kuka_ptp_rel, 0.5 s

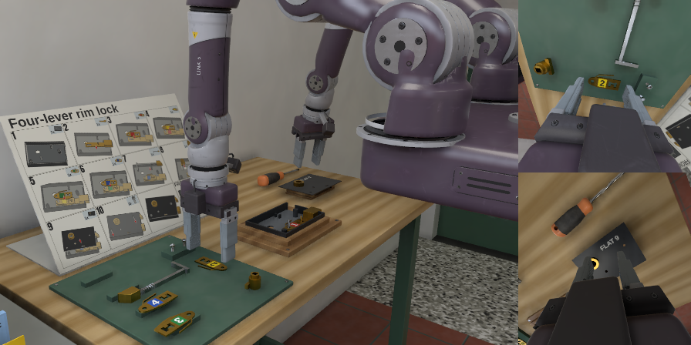R joints 13 55 8 96 -21 8 33, 514 -309 75, 21 -10 -97, -43 -90 0, 46. L joints 0 63 -5 119 0 4 90, 405 186 36, -1 0 -100, 100 0 -1, 74. Torso joints 826. Base. Camera -158 789 424, 58 -76 -29, -79 -61 1

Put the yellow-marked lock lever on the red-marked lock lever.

L: PTP_REL {A1 0.00, A2 0.34, A3 0.07, A4 -0.33, A5 -1.40, A6 -0.03, A7 1.51}
